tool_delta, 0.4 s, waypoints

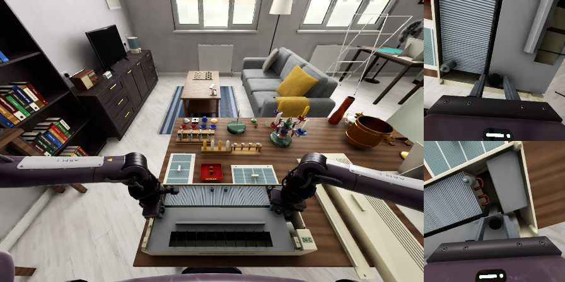R 278 623 215, 1 100 0, 96 -1 -27, 40. L -214 624 212, 0 100 -1, 11 -1 -99, 40. Base. Head 0 45. Camera 752, 0 71 70, 100 0 0

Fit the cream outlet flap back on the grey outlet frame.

R501505481500500500490 L498499477500500498500 B500500500
